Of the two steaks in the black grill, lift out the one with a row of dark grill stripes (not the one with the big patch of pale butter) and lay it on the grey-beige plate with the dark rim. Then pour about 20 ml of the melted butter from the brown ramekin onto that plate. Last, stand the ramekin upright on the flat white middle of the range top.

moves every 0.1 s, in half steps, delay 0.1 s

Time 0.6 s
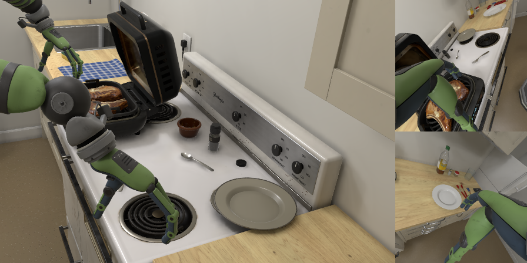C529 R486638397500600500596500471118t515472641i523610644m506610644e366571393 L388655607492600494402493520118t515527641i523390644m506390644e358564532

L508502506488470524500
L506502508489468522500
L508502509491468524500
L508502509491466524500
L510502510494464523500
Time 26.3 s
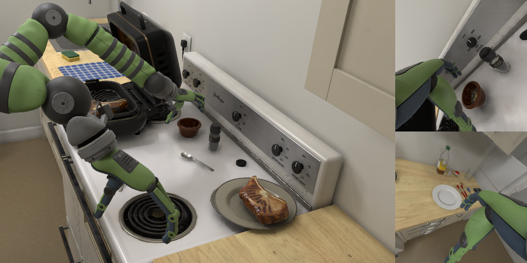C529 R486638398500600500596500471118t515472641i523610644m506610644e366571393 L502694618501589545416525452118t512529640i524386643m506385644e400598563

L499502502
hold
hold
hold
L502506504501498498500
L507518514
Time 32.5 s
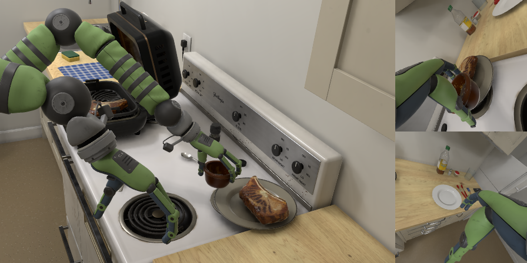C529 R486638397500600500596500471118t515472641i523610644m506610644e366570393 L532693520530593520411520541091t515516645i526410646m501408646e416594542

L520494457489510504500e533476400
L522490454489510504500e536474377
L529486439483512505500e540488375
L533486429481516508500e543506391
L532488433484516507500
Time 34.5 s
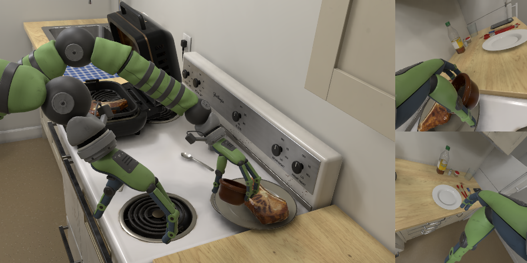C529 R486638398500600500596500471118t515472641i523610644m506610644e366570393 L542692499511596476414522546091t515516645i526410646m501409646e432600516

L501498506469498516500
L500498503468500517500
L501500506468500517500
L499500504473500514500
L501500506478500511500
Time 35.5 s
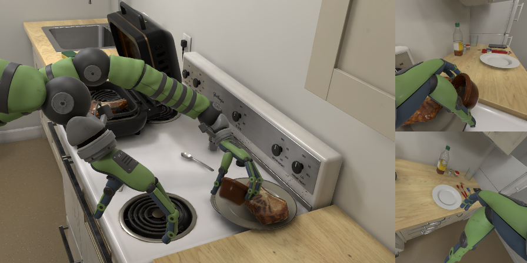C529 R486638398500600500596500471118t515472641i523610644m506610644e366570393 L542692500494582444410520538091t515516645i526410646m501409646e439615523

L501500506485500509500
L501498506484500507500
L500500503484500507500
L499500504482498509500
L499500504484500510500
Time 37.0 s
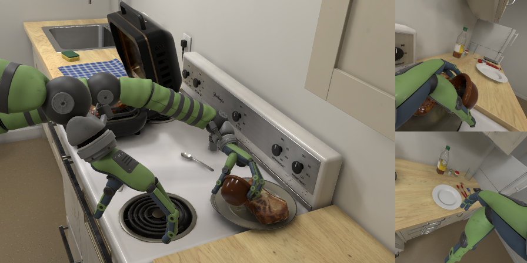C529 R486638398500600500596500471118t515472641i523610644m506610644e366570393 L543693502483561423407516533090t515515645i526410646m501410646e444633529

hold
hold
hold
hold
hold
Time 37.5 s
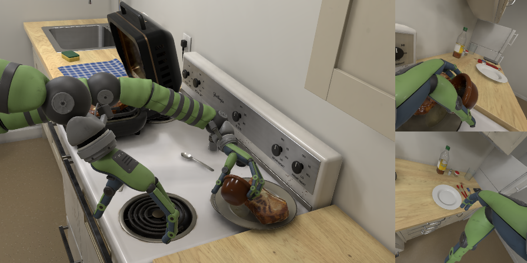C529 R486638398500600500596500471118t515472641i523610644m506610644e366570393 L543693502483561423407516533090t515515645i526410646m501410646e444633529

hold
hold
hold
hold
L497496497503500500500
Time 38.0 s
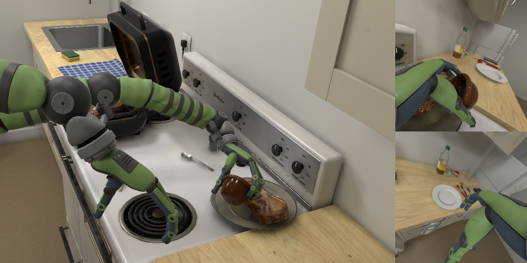C529 R486638398500600500596500471118t515472641i523610644m506610644e366570393 L543693502483561423407516533090t515515645i526410645m501410646e444633529

L497494495508500496500
L494492492515500491500
L492488488524500486500
L489488486532500483500
L488486483539500480500
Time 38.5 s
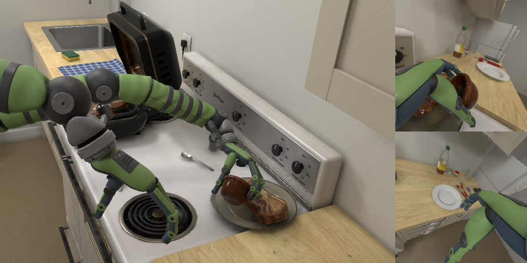C529 R486638398500600500596500471118t515472641i523610644m506610644e366570393 L543693501486568428408517534090t515515645i526410645m501410646e442625527

L489488486541500479500e474420471
L489486486542500477500e473424473
L490488487542500477500
L492488488542500477500
L490490490541500479500
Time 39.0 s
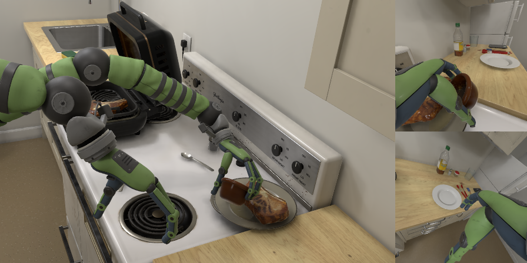C529 R486638398500600500596500471118t515472641i523610644m506610644e366571393 L542692499498587450410521539090t515515645i526410645m501410646e436609521

L491492492541500479500
L492494494541500479500
L495494493542500477500
L497496495541500479500
L497498495535500482500
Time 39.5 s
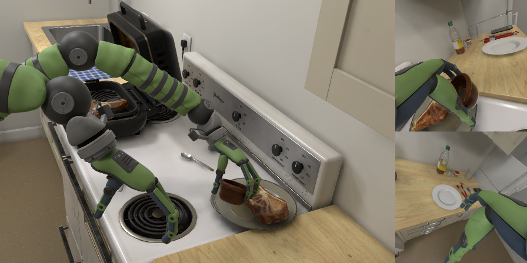C529 R486638398500600500596500471118t515472641i523610644m506610644e366571393 L542692499512596477414522546090t515515645i526410645m501410646e431599515

L495498496528500484500
hold
L497496497509500495500
hold
hold
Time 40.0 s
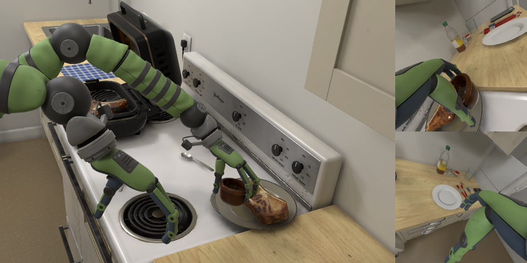C529 R486638398500600500596500471118t515472641i523610644m506610644e366571393 L542693500520598492415522549090t515515645i526410645m501410646e429595513

hold
hold
hold
hold
hold
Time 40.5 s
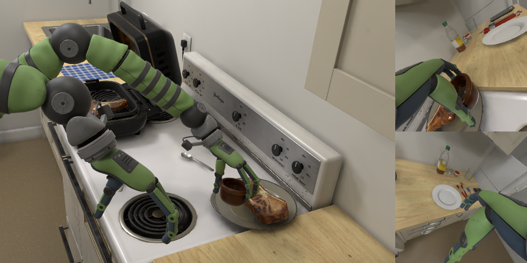C529 R486638398500600500596500471118t515472641i523610644m506610644e366571393 L542693500520598492415521549090t515515645i526410645m501410646e429596513

L496496499493502505500
L496494499487502510500
L496494499477502515500
L496492499469500519500
L496494499465500521500
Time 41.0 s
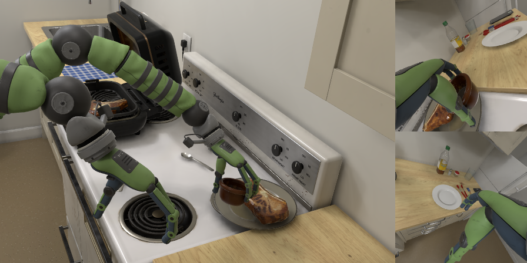C529 R486638398500600500596500471118t515472641i523610644m506610644e366571393 L542692499515598484415521548090t515515645i526410645m501410646e431598514

L496494502462500521500
L497496503464500519500
L497498503464500519500
L499498504464500519500
L501500506462500521500
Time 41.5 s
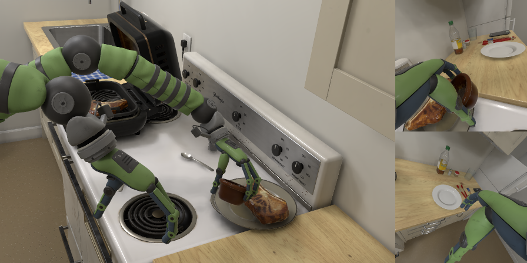C529 R486638398500600500596500471118t515472641i523610644m506610644e366571393 L541692499501592460412520543090t515515645i526410645m501410646e436607518

L502500507461500520500
L504502508461500520500
L504502511461500520500
L504504511464500519500
L502502510468500517500
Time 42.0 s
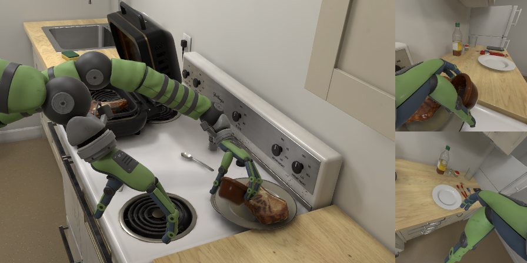C529 R486638398500600500596500471118t515472641i523610644m506610644e366571393 L541692499489577437409517538090t515515645i526410645m501410646e441621524

L501502508473500514500
L502500507478498511500
L502500507480498509500
L501500506481500510500
L499502507482500509500
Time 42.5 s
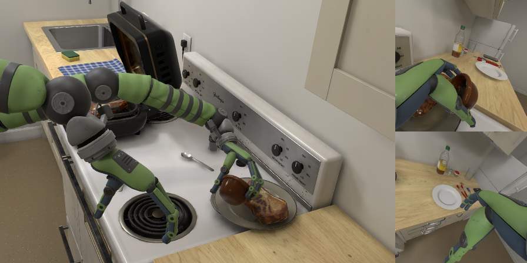C529 R486638398500600500596500471118t515472641i523610644m506610644e366571393 L542692500482563424407515534090t515515645i526410645m501410646e444632528

L501500506485500509500
L499498504488500505500
hold
hold
hold
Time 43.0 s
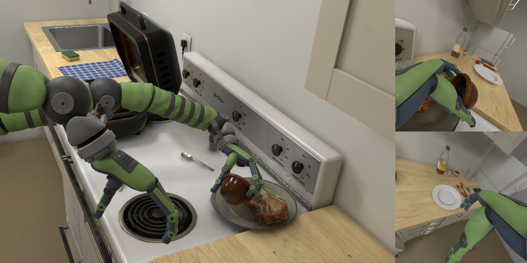C529 R486638398500600500596500471118t515472641i523610644m506610644e366571393 L542692501479555419407514534090t515515645i526410645m501410646e445638530

hold
hold
hold
hold
hold
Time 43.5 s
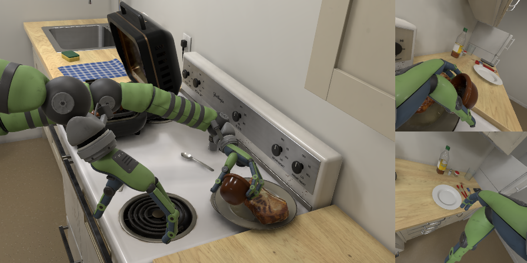C529 R486638398500600500596500471118t515472641i523610644m506610644e366571393 L542692501479555419407514533090t515515645i526410645m501410646e445638530

hold
hold
hold
hold
hold
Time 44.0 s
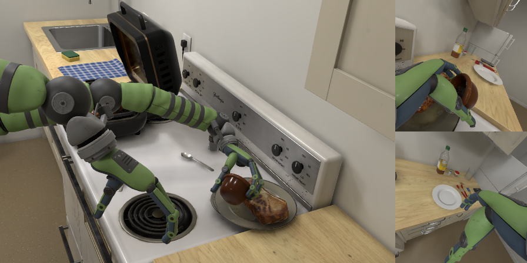C529 R486638398500600500596500471118t515472641i523610644m506610644e366571393 L542692501479555419407514533090t515515645i526410645m501410646e445638530

L497496497
L497494495507500495500
L495494491515500491500
L492490488526500487500
L490488484532500483500
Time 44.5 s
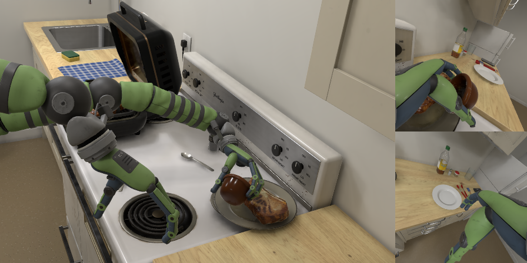C529 R486638398500600500596500471118t515472641i523610644m506610644e366571393 L542692501480559421407515534090t514515645i526410645m501410646e444633528

L487486484538500479500e479412475
L487486484541500479500e475412474
L489486486541500479500
L490488487541500479500
L490490487542500477500
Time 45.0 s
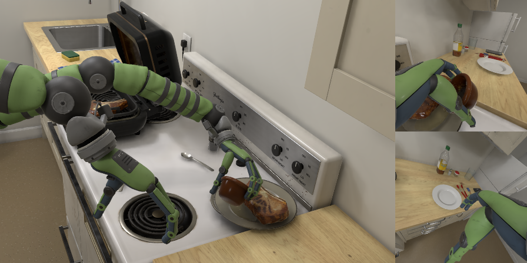C529 R486638398500600500596500471118t515472641i523610644m506610644e366571393 L541692499490579439409518538090t515515645i526410645m501410646e439616523

L492492488542500477500
L492492491542500477500
L492494494541500479500
L494496495541500479500
L494498495539500480500
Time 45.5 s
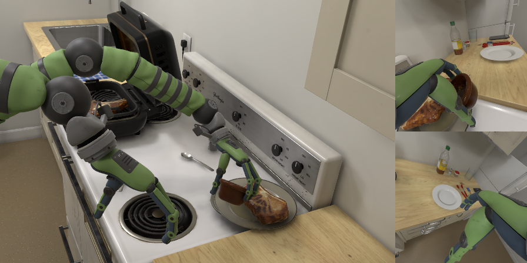C529 R486638398500600500596500471118t515472641i523610644m506610644e366571393 L541692499504593464412520543090t515515645i526410645m501410646e433603517

L497498495535500482500
L495498496528500484500
hold
L496498499509500495500
hold
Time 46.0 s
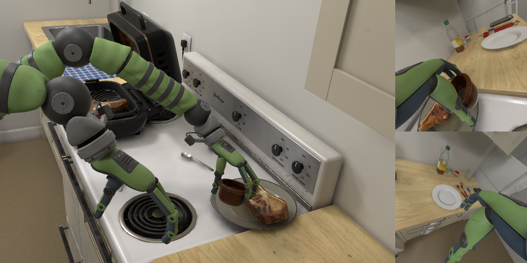C529 R486638397500600500596500471118t515472641i523610644m506610644e366571393 L541693499514598484414520547090t515515645i526410645m501410646e430597513

hold
hold
hold
hold
hold
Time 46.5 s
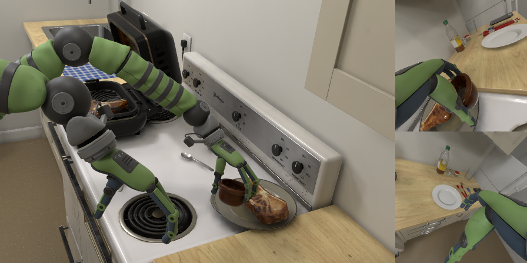C529 R486638398500600500596500471118t515472641i523610644m506610644e366571393 L541693499514598485414520548090t515515645i526410645m501410646e430597513

hold
hold
L492494506505500497500
L486494514511500493500
L474494528523498488500
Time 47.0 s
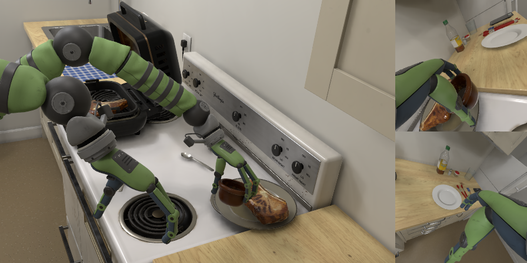C529 R486638398500600500596500471118t515472641i523610644m506610644e366571393 L541693500515598486414520548090t515515645i526410645m501410646e429596513

L463494539531496484500
L451494553536494481500
L442494564536492481500e443458570
L435496576530492486500e441468588
L430498580522492492500e444474578
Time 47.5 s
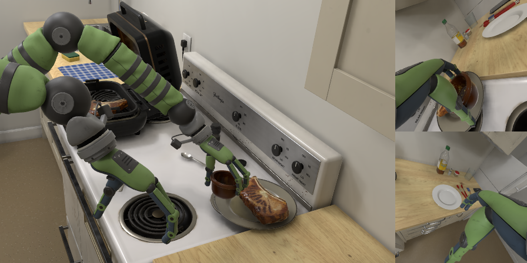C529 R486638397500600500596500471118t515472641i523610644m506610644e366570393 L534692511527596508415520549090t515515645i526410645m501410646e419588523

L426500584514494496500e449474546
L421502590507494498500
L415504598504492498500
L410504607501490498500
L406504612500490500500
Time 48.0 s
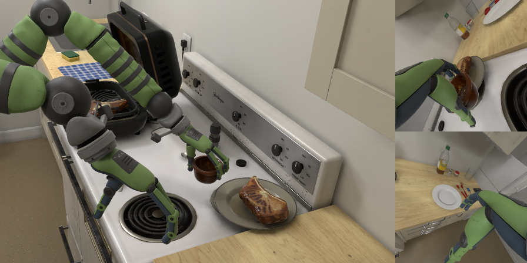C529 R486638397500600500596500471118t515472641i523610644m506610644e366571393 L519693530529594517413518546090t515515645i526410645m501410646e408582531

L406502612500490500500
L406502612502492501500
L407502610502490501500
L406502612502490501500
L407502610500490500500
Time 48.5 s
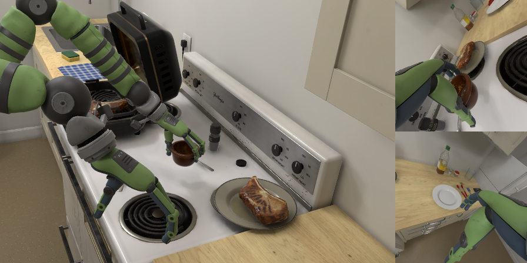C529 R486638398500600500596500471118t515472641i523610644m506610644e366571393 L500694553527594519410518540090t515515645i526410645m501410646e397578538

L409506609500490500500
L420520598500492500500
L433538579500494500500
L457562550500496500500
L476574527
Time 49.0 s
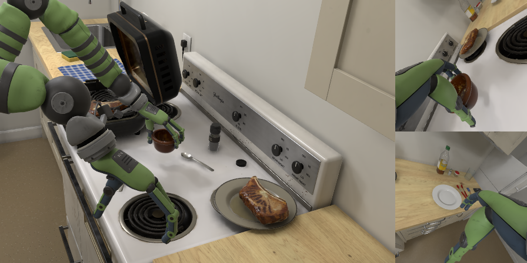C529 R486638398500600500596500471118t515472641i523610644m506610644e366571393 L484698573526594520408518535090t515515645i526410645m501410646e394578543

L491572508
L496558502
L496540499
L496528499
L497516497
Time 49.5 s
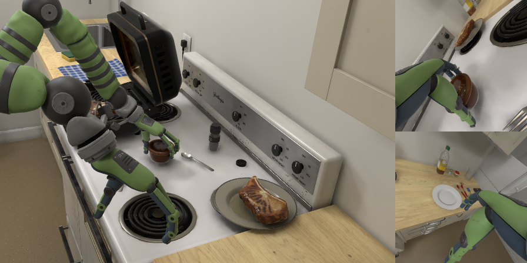C529 R486638398500600500596500471118t515472641i523610644m506610644e366571393 L482711576526594521408518534090t515515645i526410645m501410646e402585545

hold
hold
hold
Lt498508497i500491500m499489500
Lt498507497i500488499m499488500
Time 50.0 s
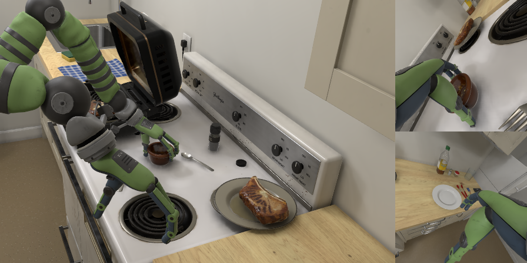C529 R486638398500600500596500471118t515472641i523610644m506610644e366571393 L482713576526594521408519534090t515515645i526410645m501410646e402585546

Lt498508497i499487499m499488500
Lt499507497i500487498m499487499
Li501493499m499489499
Lt499506497i500494499m502490499
Lt500501500i498495500m504495500
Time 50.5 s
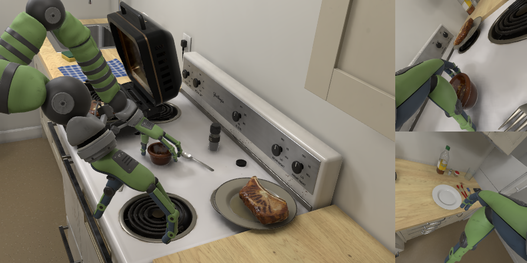C529 R486638397500600500596500471118t515472641i523610644m506610644e366571393 L482713576526594521408518534118t512527641i526392644m500389645e402585545

Lt500498501i498495499m505497499
Lt500499501i498497499
Lt500502499
Lm501500500
hold
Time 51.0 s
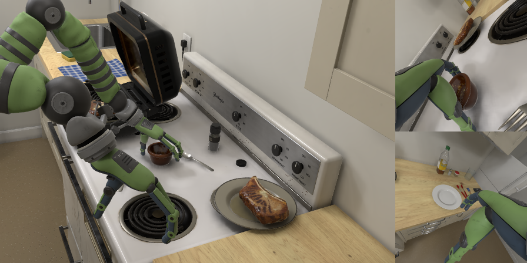C529 R486638398500600500596500471118t515472641i523610644m506610644e366571393 L482713576526594521408518534118t512528640i524386643m505385644e402585545

hold
L493484496t500499500
L488468493
L478444489t500499501
L469426487t500498501
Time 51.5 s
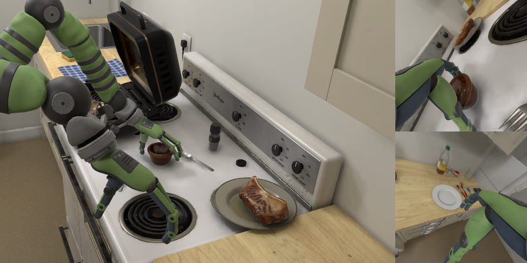C529 R486638398500600500596500471118t515472641i523610644m506610644e366571393 L482711575526594521408518534118t512528640i524386643m506385644e399583545

L460410488t500499501
L452402489t500501500
L449400492
L450406495
L460424498
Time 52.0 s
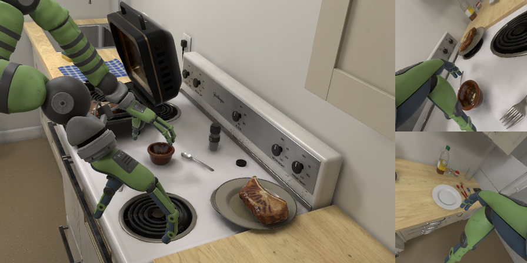C529 R486638397500600500596500471118t515472641i523610644m506610644e366571393 L473693573526594521408518534118t512528640i524386643m506385644e381572541

L470444499
L481468498
hold
hold
hold
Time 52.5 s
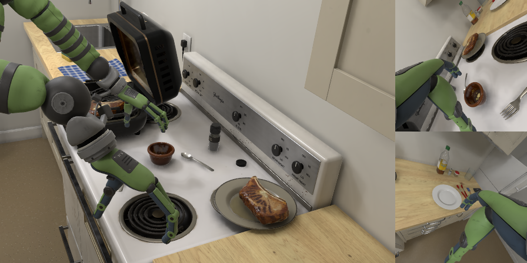C529 R486638398500600500596500471118t515472641i523610644m506610644e366571393 L469684573526594521408518534118t512529640i524386643m506385644e373569539

hold
hold
hold
hold
hold
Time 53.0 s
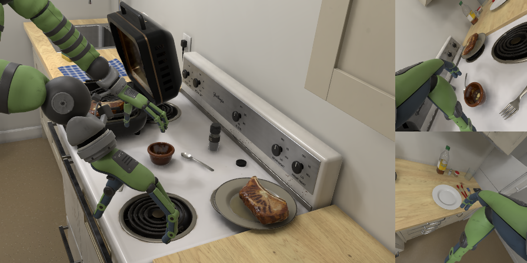C529 R486638398500600500596500471118t515472641i523610644m506610644e366571393 L469684573526594521408518534118t512529640i524386643m506385644e373569539

hold
hold
hold
hold
hold
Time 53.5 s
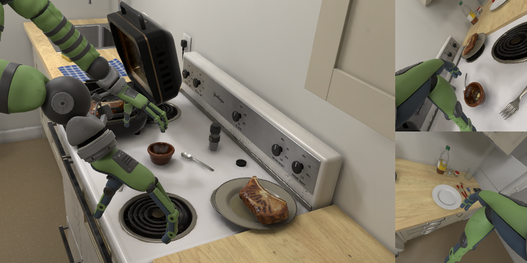C529 R486638398500600500596500471118t515472641i523610644m506610644e366571393 L469684573526594521408518534118t512529640i524386643m506385644e373569539

hold
hold
hold
hold
hold
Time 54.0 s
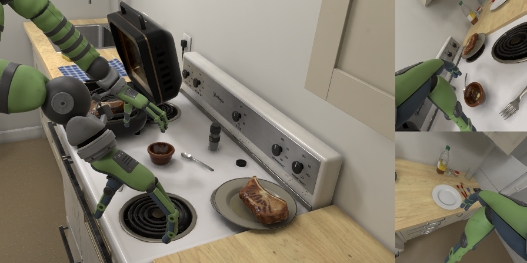C529 R486638398500600500596500471118t515472641i523610644m506610644e366571393 L469684573526594521408518534118t512529640i524386643m506385644e373569539

done
